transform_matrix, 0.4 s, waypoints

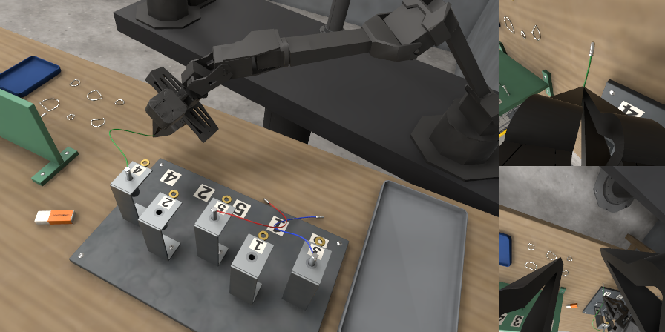R 329 -262 1051, 11 11 -99, -72 69 -1, 46. L 530 -24 920, 41 -47 -78, -2 85 -52, 0. Camera 833 384 1408, -55 -34 -76, -59 80 6
right matrix: -0.684 -0.721 0.114 0.329 -0.713 0.693 0.107 -0.262 -0.156 -0.008 -0.988 1.051; gripper: 0.046
left matrix: -0.911 -0.019 0.412 0.530 -0.230 0.853 -0.468 -0.024 -0.342 -0.521 -0.782 0.920; gripper: 0.000

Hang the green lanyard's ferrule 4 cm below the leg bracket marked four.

right matrix: -0.683 -0.721 0.115 0.329 -0.714 0.692 0.107 -0.262 -0.156 -0.009 -0.988 1.051
left matrix: -0.746 0.158 0.646 0.545 -0.098 0.935 -0.341 0.013 -0.658 -0.318 -0.682 0.972
